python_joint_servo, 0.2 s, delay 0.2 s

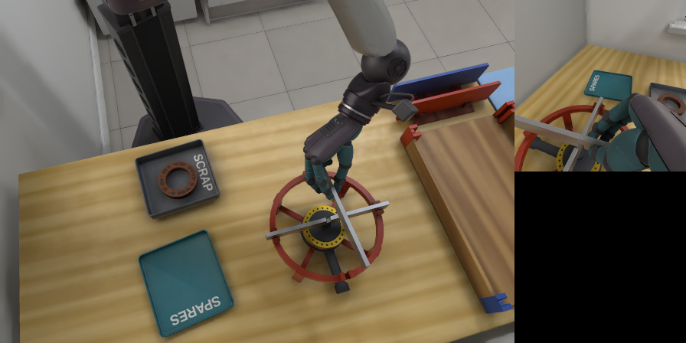R joints -18 62 1 75 121 -62 -3, 665 23 168, 52 -19 -83, -33 -94 1, 2, tips 15 38 125, 24 55 126, 6 55 125, -10 42 56, -22 41 51. Torso joints 870. Camera 783 -243 807, -33 25 -91, 61 79 0
arm.servo_j([-0.309, 1.086, 0.016, 1.302, 2.117, -1.090, -0.052])
arm.gripper.move(0.002)
arm.move_thumb(0.015, 0.038, 0.125)
arm.move_index(0.024, 0.055, 0.126)
arm.move_middle(0.006, 0.055, 0.125)
arm.move_ring(-0.010, 0.042, 0.056)
arm.move_little(-0.022, 0.041, 0.051)
torso.move(0.870)

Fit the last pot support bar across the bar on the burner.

arm.servo_j([-0.284, 1.167, 0.017, 1.205, 2.142, -1.123, -0.048])
arm.gripper.move(0.000)
arm.move_thumb(0.017, 0.064, 0.114)
arm.move_index(0.021, 0.042, 0.121)
arm.move_middle(0.005, 0.045, 0.120)
arm.move_ring(-0.011, 0.042, 0.056)
arm.move_little(-0.021, 0.041, 0.051)
